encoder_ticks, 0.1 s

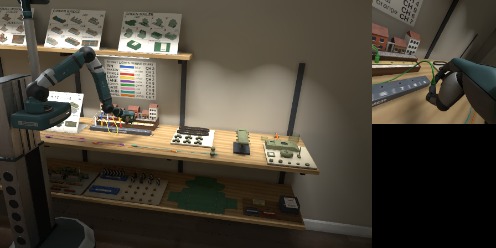R joints -48 51 117 -45 18, 430 445 116, 10 39 -91, 80 51 31, 1, tips 18 36 106, 19 59 107, 7 45 63. Torso joints 787. Base. Camera 1064 -1371 822, -13 93 -35, 99 15 4
1505,2626,3381,1538,2257,1,18,36,106,19,59,107,7,45,63,787,0,0,2048

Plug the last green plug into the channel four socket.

1532,2621,3367,1558,2430,0,18,40,104,19,55,105,7,45,63,787,0,0,2048
